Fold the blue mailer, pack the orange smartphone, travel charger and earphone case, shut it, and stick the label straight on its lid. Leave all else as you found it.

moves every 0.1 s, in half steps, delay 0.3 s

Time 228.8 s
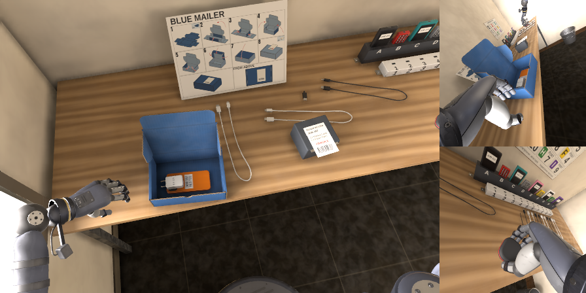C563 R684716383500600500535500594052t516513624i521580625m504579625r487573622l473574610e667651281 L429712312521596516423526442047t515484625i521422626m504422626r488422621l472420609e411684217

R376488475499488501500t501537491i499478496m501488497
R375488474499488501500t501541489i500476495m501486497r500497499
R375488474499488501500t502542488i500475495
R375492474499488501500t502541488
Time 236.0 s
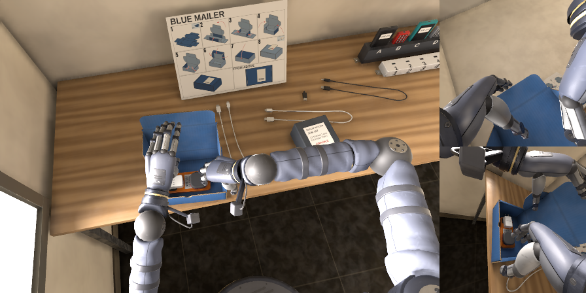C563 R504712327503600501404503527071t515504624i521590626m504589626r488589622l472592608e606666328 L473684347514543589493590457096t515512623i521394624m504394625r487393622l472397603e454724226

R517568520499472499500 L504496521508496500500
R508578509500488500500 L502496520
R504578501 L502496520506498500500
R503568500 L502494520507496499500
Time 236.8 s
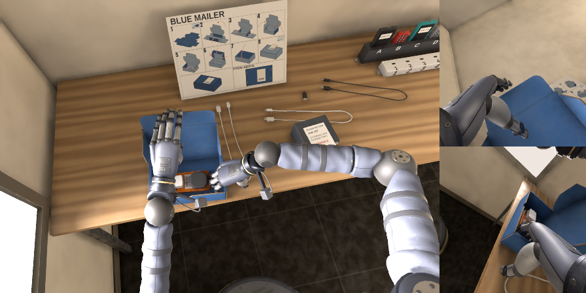C563 R511738333503600500401503490071t515504624i521590626m504589626r488589622l472592608e610677324 L474682356510534594496594467096t515512623i521394624m504394625r487393622l472397603e461725233

Ri499500500m500502500 L502498523506496500500
L502502523506496500500
Rm500503501l500501500 L500508520506498500500
Rl500502500 L500520514
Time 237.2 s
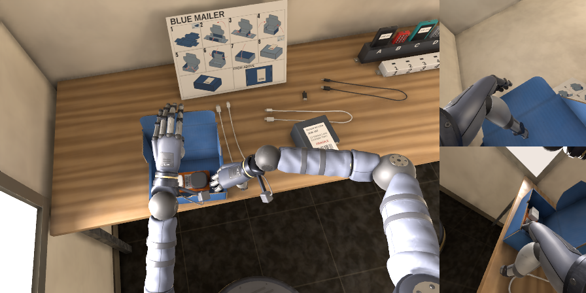C563 R510740333501600501401501490070t515504624i521589625m504588625r488589622l472591608e610679323 L475680360508528596498596472096t515512623i521394624m504394625r487393622l472397603e464724237

Rm500503501l500499500 L498526507
R506520500499500493500m500504501l501497501 L500526497
R506520500l500497501 L502522487
Rm500505501 L502520476i500503501
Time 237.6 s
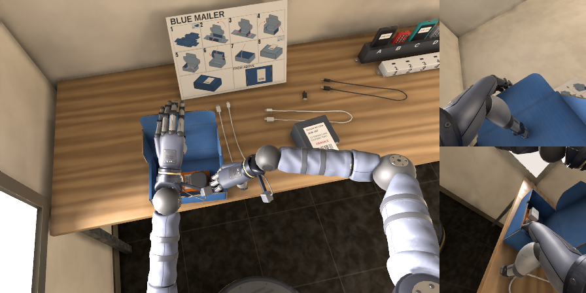C563 R510740333500600501401500489069t515504624i521589625m504587625r488589622l472593608e610679323 L475683363507526596498597474096t515512623i521394624m504394625r487393622l472397603e464724237

Rm500506501 L503522472
Rl500501500 L502530473i500507503
Rm500506501l500502499 L500536480i500509504
Ri500502500m500506501 L502546487496500499500i500512505l500502501
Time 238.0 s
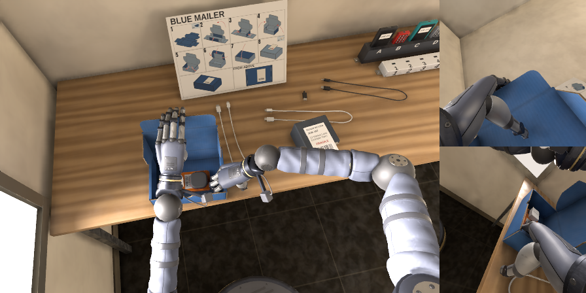C563 R510740333501600501401501489069t515504624i521588625m504587625r488589622l472589609e609679323 L476685358507525597498597475096t515513623i521388622m504394625r487393622l472395602e464726232

Rm501506501 L500556494i500515506
Rl501499501 L499564501i500517507l500503502
Rl501500500 L498558507i500519507l500503502
Rl501499501 L498528507i500516505l499501501
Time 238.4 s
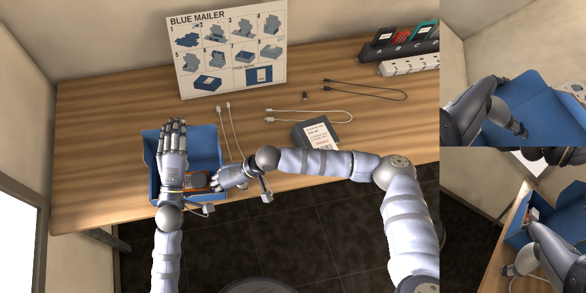C563 R510740333501600501401501489071t515504624i521590625m503589625r488589622l472592608e610679323 L476688352506523597498597477096t515513623i521385620m504394625r487391621l472393601e465728226

Ri499500500m500506502l501498501 Ll499499500
Rl500499500 Li500508502
L499508504i500504501l500499499
Ri500501500m500507502 Li500502501
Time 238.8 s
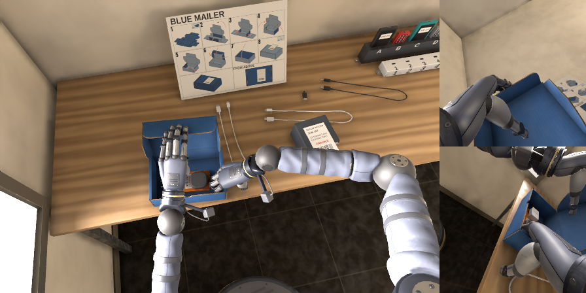C563 R510740333501600501401501489070t515504624i521589625m504588625r488589622l473592608e610679323 L476695352507525597498597475096t515512623i521400626m504394625r487393622l472397603e464728224

Rm500508502 Li500501500
Li500501500
Rm500509502l499502499e500522492 Li500499500
R506520500l499503499e500542483 Li500496499
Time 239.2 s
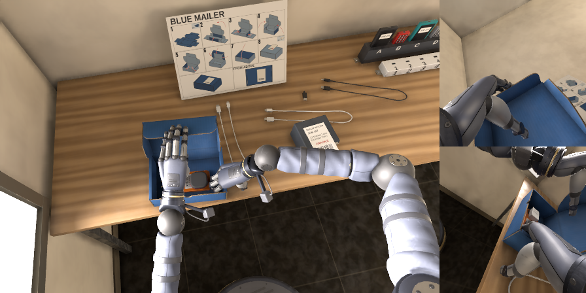C563 R510740333501600501401501489069t515504624i521589625m504588625r488589622l473590609e609679323 L476695352507525597498597475096t515513623i521400626m504394625r487393622l472399604e464728224

Re499550479 Li499496499
Rm500510502l499503499e498548477 Li499497499
R506520500i500501500e495546477
Re496532484
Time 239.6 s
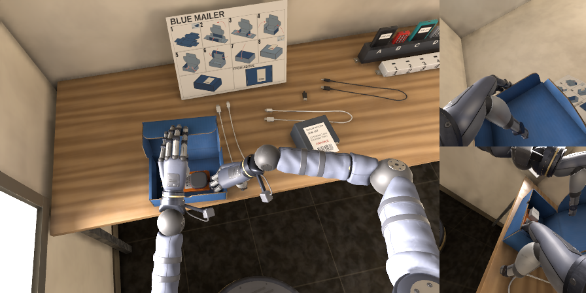C563 R510740333501600501401501489070t515504624i521589625m504588625r488589622l473591609e610685321 L476695352507525597498597475096t515513623i521396625m504394625r487393622l473399604e464728224

Rm499510501
Ri500499500
hold
Rm499511501
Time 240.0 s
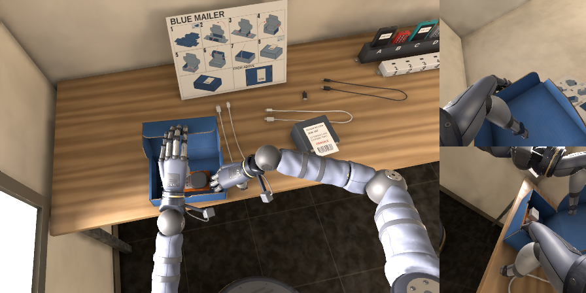C563 R510740333501600501401501489070t515504624i521590625m504588625r488589622l472593608e609691318 L476695352507525597498597475096t515513623i521393624m504394625r487393622l473399604e464729224

L499506504497500500500t500497501m500503500r500502500l500503502
L504510499479500501500t500489502i500502501m500511500r500511500l500510505
Rl500499500 L509516492455500502500t500489501m500512500r500512500l500501501
Rm499511502 L507518490446500505500t500488500i500501500m500512500r500512500
Ri500498500 L503518497450500503500t500490500m500499501r500499500e509496524
Rm499511502 L501520507463500502500t500488500m501497501l500498499e487490527
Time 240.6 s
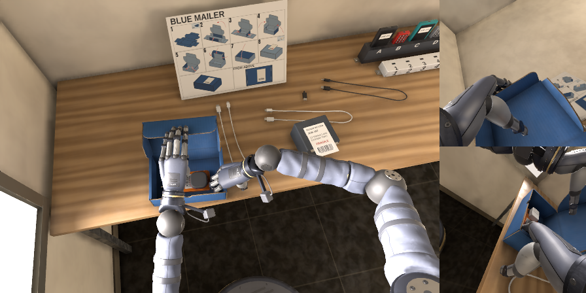C563 R510740333501600501401501489071t515504624i521590625m504589625r488589622l472592608e609691318 L477697351507540591497592460090t515503625i521395624m504401625r487402621l472404607e468730224

Rm500512502 L498522516479500501500t500487500l500498499e481490521
Rl499503499 L498524521t500488500m501500500e483492514
L500524523t501496500i500503501m501504500r500502500e484494510
Ri500501500 L500522523500500500500e489494508
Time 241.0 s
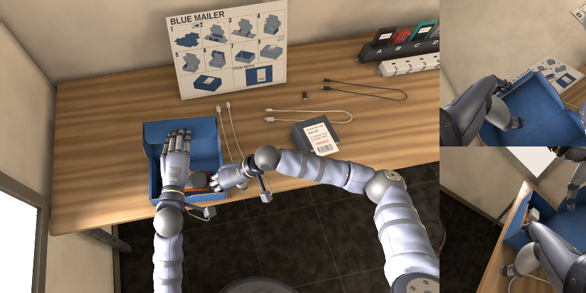C563 R510740333501600501401501489070t515504624i521589625m504588625r488589622l473590609e609691318 L477700350505562578496578438077t515489625i521397625m503397625r487400621l473400605e468728228

Rm499512501 L498520524501500499500t500497499i500506501m501509501
L498516521t500495499i500506501r500502501
Rl500501500 L500510514t500494499i500505501m500508501r500502501
L500506511t500494499i500503499m500508500
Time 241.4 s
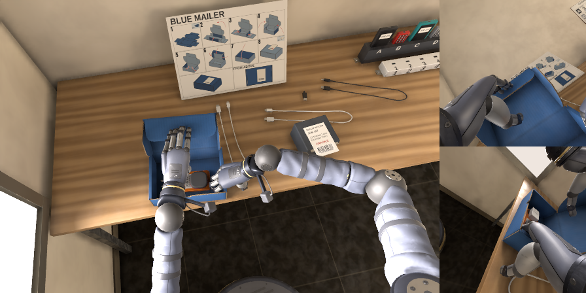C563 R510740333501600501401501489070t515504624i521589625m504589625r488589622l472592608e609691318 L477703354505561579496579439070t515483624i520400626m504397625r487402621l473399604e466727230

L500504508t500494499i500503499m500508500
Rl501499500 L500490497t500494499i501504499m500508500e489496503
L502472482493500501500t500493499i500505500m501509501e475492500
R503516500l501498501 L502458470490500501500t501492499i500506500m501509501e458486502
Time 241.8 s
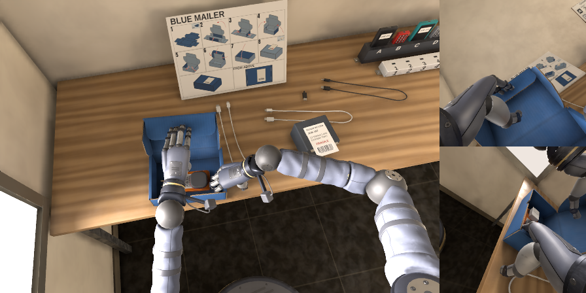C563 R510740333501600501401501489071t515504624i521589625m504590625r488589622l472594608e610691318 L478703355505561579496579439056t515476623i520408627m504402625r487404622l473399604e466727231

R503508500 L503450466489500500500t501492499i500506500m500508500r500501500e455482508
R500488500l500497501 L503440472482502501500i500506499m500506499
R500464500499502496500l500498501 L502430479472500502500t500501500i500502499r500500499
R500432497500504500500m501497500 L500428489462496501500t499508501i500501499m500503500
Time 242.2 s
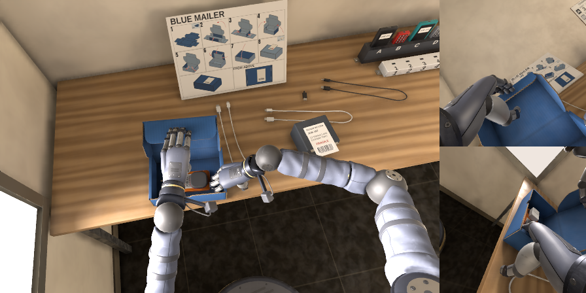C563 R510740333501600501401501489072t515504624i521589625m504592626r488589622l473593608e610691318 L478695349505566575496575434039t516467622i521414627m504412626r487404622l473399604e459725231

R502414490500508503500m501491499 L497434497456494501500t499506501i500501499m500503500r500501500e470422604
R502418476500510508500m501490499 L491446506450488501500t499513503i500505500m500505501r500506500l500503502e464402604
R502432462500512514500m500494499 L484460512449482499500t499511502i500505500m500505500r500512500l500508504e470392596
R502464439500516525500l500501500 L484470524449482499500i500505500m500505500r500512500l500510504e475388583
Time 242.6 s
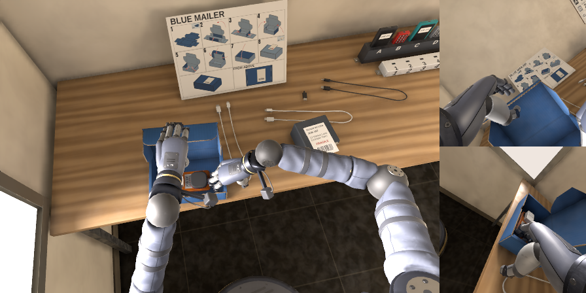C563 R510727332502600500400502492073t515504624i521589625m504595626r488589622l473591609e610686320 L478681345503583556497556417038t516471622i521418625m504417625r487404621l473399604e452713249

R501496415501518535500 L487478532449486499500t500499500i500501500m500501500r500513500l500512503e479384570
R496522412501518541500 L488490542452492499500t502482496i500508499m500503499r500509500l500515501e486388558
R487540426501516544500 L491504554455496496500t500501500i501501500m500501500r500501500l499506500e501394550
R477554450502514542500 L491512559458498494500i501501500m500502500r500502500l500507498e516402546
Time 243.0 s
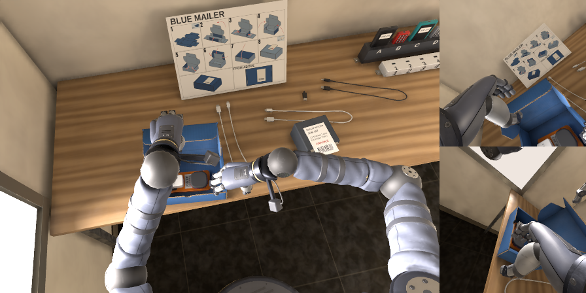C563 R510719319484599502401484504071t515504624i521589625m504589625r488589622l473591609e620688316 L475674349499598520509520402043t515480624i520423625m504423625r487419622l473413610e446688268

R469564474504512538500 L492514561462500495500l499501499e530404543
R469568488505510531500 L494512545472500497500l500501500e531426532
R473564495505506526500
R480554502503504517500 L500502503500500500500
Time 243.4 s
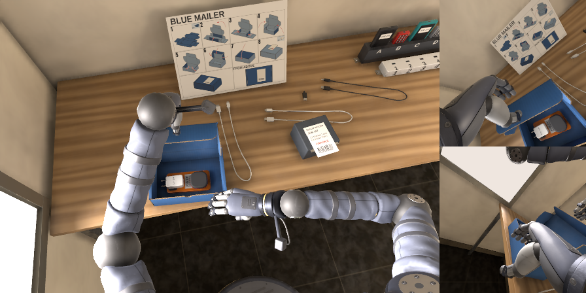C563 R504729308455589507412454513071t515504624i521589625m504589625r488589622l473591609e627704300 L473676360502599486510486402040t515480624i521426625m504424625r487423622l473423609e449665278

R488540511
R496526513
hold
R501502501
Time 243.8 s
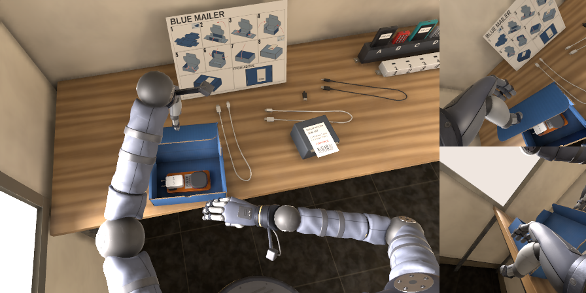C563 R499740308444582510419443515071t515504624i521589625m504589625r488589622l473591609e625712291 L472676362502598481511481402041t515481624i521426625m504425625r487424622l473422610e452661280

hold
hold
R504502499 L504524493497500500500
R507502499500502500500 L509546486
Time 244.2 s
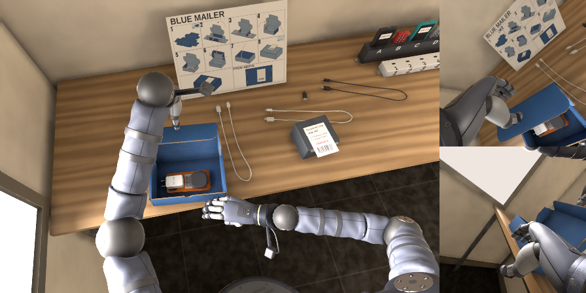C563 R499742309444582510419443515071t515504624i521589625m504589625r488589622l473591609e625712292 L473676362502598481511481402041t515481624i521426625m504425625r487424622l473422610e451661280

R506500500 L507554487
L503550489
L503542477508500500500
L505534465518500502500
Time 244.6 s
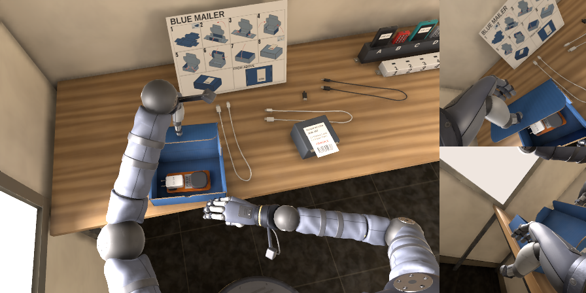C563 R500742309444582511419443516071t515504624i521589625m504589625r488589622l473591609e626713291 L474684360502598480511480403041t515482624i521426625m504425625r487424622l473422610e450667278

L505526451527500502500t501499500
L504524441532500505500
L505526439535500505500t501499500
L505530442537500503500
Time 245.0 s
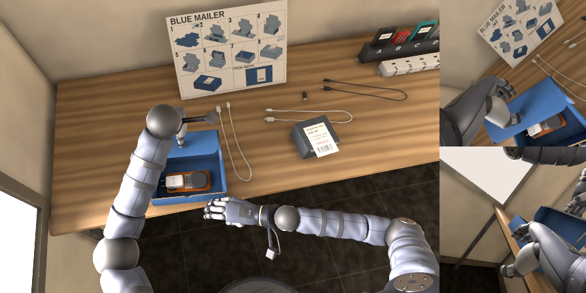C563 R500742309444582511419443516071t515504624i521589625m504589625r488589622l473591609e626712291 L475691353501600492511492401042t514482624i521426625m504425625r487424622l473422610e443679270

L505536445537502503500i499500500
L505540451537502503500e468556412
L505538459534500503500
L503534469528500503500m500501500
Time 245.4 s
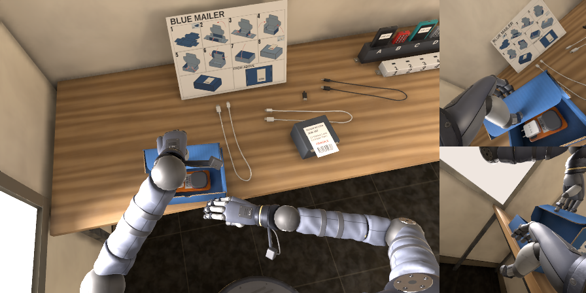C563 R500742309444582511419443516071t515504624i521589625m504589625r488589622l473591609e626712291 L476697342498598521510521403042t515481624i521425625m504424625r487424622l473422610e434694253

L502522484517500500500m500502501
L501510496506500500500i500501501
hold
L500504503i500502500
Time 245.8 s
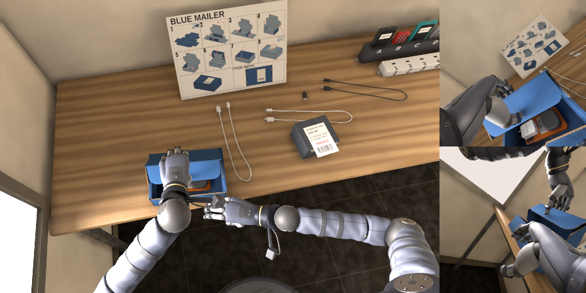C563 R500742309444582511419443516071t515504624i521589625m504589625r488589622l473591609e626712291 L477703335496591540510541409042t515481624i521424625m504424625r487424622l473422610e431702239

Rt500504500i500495500m500496500r500496500l499496501 L500508500503500500500
Rt500512500i500488500m500488500r500489500l499490501 L499524487516500502500
Ri500494500m500497500r500494500l500496500 L500542475531500503500t501498500i501501500m499501499
Rt500501500i500498500m500498500l500503499 L500548472537500503500i501501500
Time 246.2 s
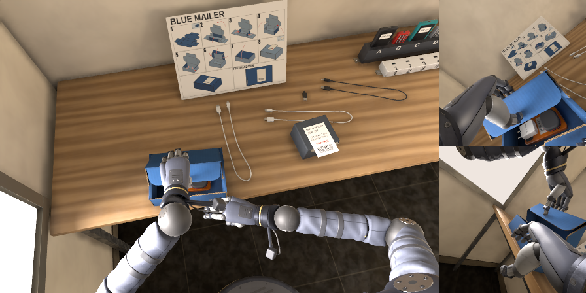C563 R500742309444582511419443516069t515505624i521588625m504588625r488589622l473589609e626712291 L477703335496591542509542410042t515482624i521425626m504425626r487424622l473422610e431703238

Rt500499500i500499500m500499500r500497500l500498499 L500544477537500503500
Rt501517498i500489499m500493499 L502540484531500503500
Rt500503500i500497500m500497500l500499499 L500540489528500503500t500498500e526532438
Rt501510499i500494500m500496500l500499500 L502536490520500503500m501502499
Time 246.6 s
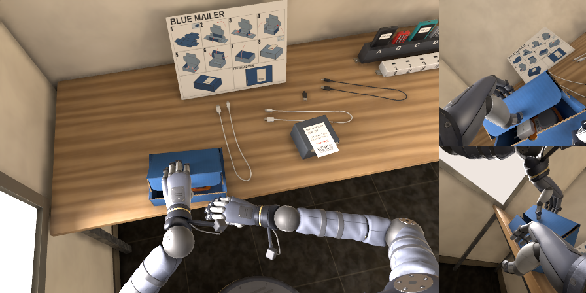C563 R500742309444582511419443516055t515512624i521581625m504582625r488581622l473585610e626712291 L477711331494578563508563423041t516481624i521425626m503425625r487424622l473422610e433712221

Rt500494501i500503501m500500501l500499500 L502532490i500501499
Ri500503500 L499522493489498500500t500498500m501501500
L500512494472498497500
L500506497462500495500i499502500m500502500
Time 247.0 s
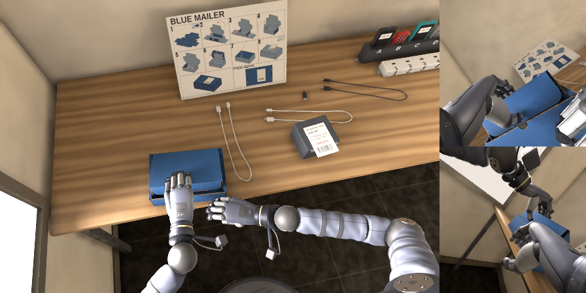C563 R500742309444582511419443516039t516522624i521574625m504577625r488579622l473581609e626712291 L477717328493568573507573432042t515482625i522425626m504425625r487424622l473422610e437717211

L500504497459500495500
L500502497458500496500
L501504496456502495500t500501500m500502500e482466559
L501504496456502495500
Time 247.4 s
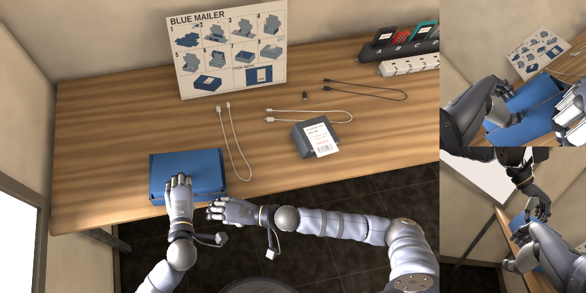C563 R500742309444582511419443516047t515516625i521578625m504578626r488579622l473580609e626712291 L477720326494584554509554416040t515480625i521426625m504425625r487424622l473422610e432712219

R501498499 L500504497458500496500i500499500
R507482496 L500506497459500495500
R513462493 L500508500462500495500
R521442490 L500508500469500497500
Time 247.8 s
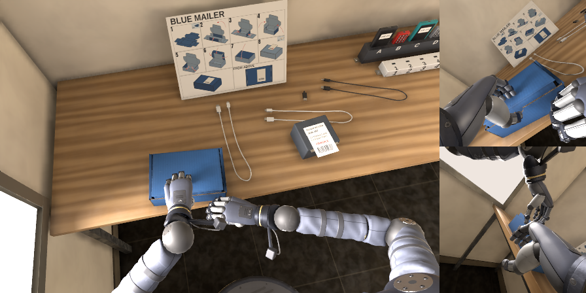C563 R500742309444582511419443516047t515516625i521578625m504578626r488579622l473580609e626712291 L477721325497597524510524404040t515481625i521426625m504425625r487424622l473422610e430706231

R531428489500502500500 L501510499479500498500
R548430498501510501500 L501510499490500498500
R569442511501518501500 L501510499
R594460528503528500500 Lm500499500
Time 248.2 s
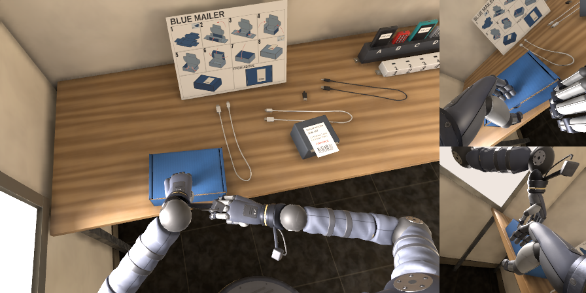C563 R505730307444582511420443517047t515516625i521578625m504578626r488578622l473580609e631709291 L478723324500600502510502401040t515481625i521425625m504426625r487424622l473422610e432703240

R611474543503536500500 L499508499i501501501
R619482549503540500500 L497490500497502500500
R621482550503540500500 L494470503496508501500
R621482550503540500500 L479464515497522503500
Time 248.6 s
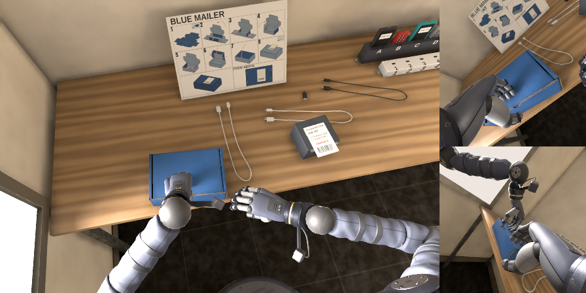C563 R525720313447581524425442531047t515516625i521578625m504578626r488578622l473580609e647703280 L478723324500600501510501401040t515481625i521425625m504426625r487424622l473422610e432703240

R621482550504542499500 L464476523494538503500
R622482552504542499500 L456484529493548504500
R622482552504542499500 L453488532491552506500i500500499
R622484552504542499500 L451488533493552504500
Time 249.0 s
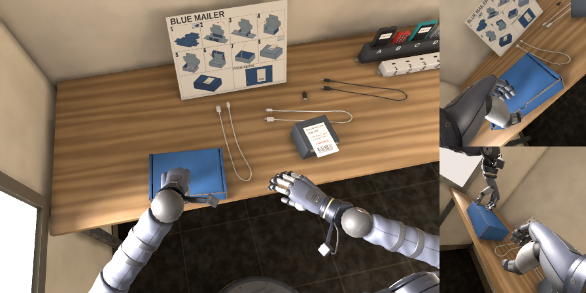C563 R552715325456581540437441551047t515516625i521578625m504578626r488578622l473580609e661692261 L473717326499600497493497400040t515481625i521426626m504426625r487424622l473422610e429698242

R621486553503542500500 L453488532493552504500
R605490551503538500500 L451488530493554504500
R584498547506532500500 L453490532493554504500
R554510542507522502500 L453492532491554506500
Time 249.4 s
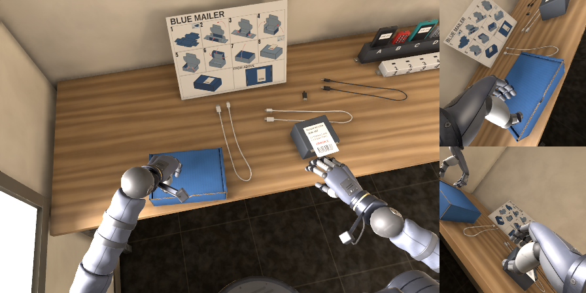C563 R578711336470579553455439566047t515516625i521578625m504578626r488578622l473580609e665688243 L463715333493599492456490411040t515481625i521426625m504426625r487424622l473422610e426689246

R528522537507512502500 L453490532491554506500
R508528531507506502500 L453490532491554506500
R497528528507502502500 L457490528494550506500
R494518517 L473494515497530503500
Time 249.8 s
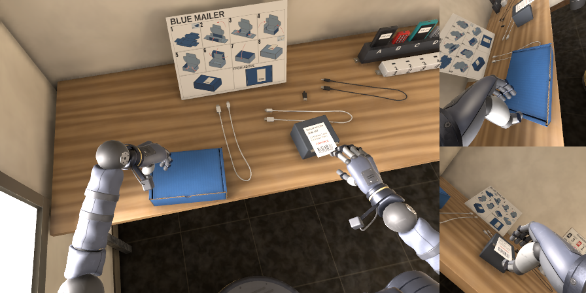C563 R591713345479577561467436569047t515516625i521578625m504578626r488578622l473580609e661694238 L452712340486599490424483437040t515481625i521426625m504426625r487424622l473422610e428681257

L490498504499510501500
R500500497
hold
hold
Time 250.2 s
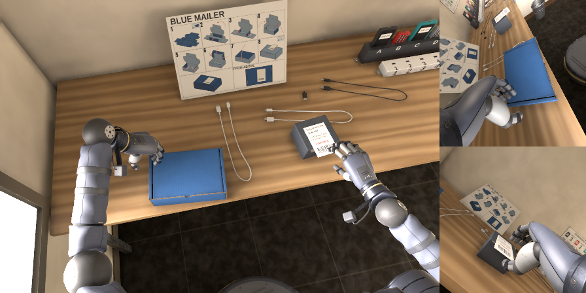C563 R591717350479575563468434568047t515516625i521578625m504578626r488578622l473580609e657699239 L446711344482598491412480457040t515481625i521426625m504426625r487424622l473422610e433674264

hold
L499502501
R500500500
hold
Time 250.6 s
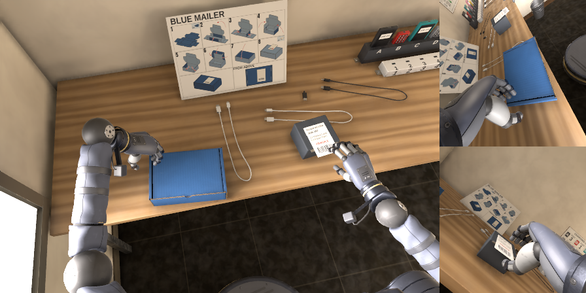C563 R591717349479575563468434568047t515516625i521578625m504578626r488578622l473580609e657699239 L446711344482598491412479457040t515481625i521426625m504426625r487424622l473422610e433674264

hold
R503522509524502507500t500505499i500496500m500495499r500495500l500496500 Lt500496500i500503500m500504500r500504500l500502500
R504542516545502515500i500495500l500495500 Lt500495500i500504500r500505500l500503500
R497546517542500515500t500505500i500495500m500495500r500494500l500495500 Lt500495500m500505500r500505500
R493536521534500512500t500503500i500495500m500496500r500494500l500495500 Lt500496500i500504500m500504500r500505500l500503500
